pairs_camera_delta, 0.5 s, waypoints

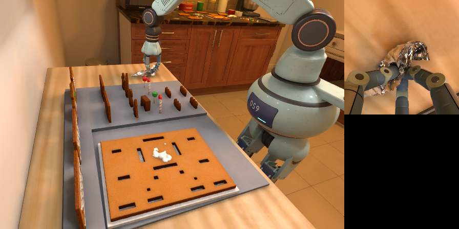R -110 -221 1079, -11 82 56, 66 48 -58, 1, tips 0 -13 145, 6 3 146, -5 4 147. Base. Camera 447, 10 -83 -55

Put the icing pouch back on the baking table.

position x=-1 y=+3 z=+1 rotation rx=-0.1 ry=+0.1 rz=-0.2 grip=+63 thumb thumb_x=+0 thumb_y=-30 thumb_z=+1 index index_x=+29 index_y=+17 index_z=+1 middle middle_x=-33 middle_y=+17 middle_z=+1 | base forward=+0 left=+0 turn_left=+0.0
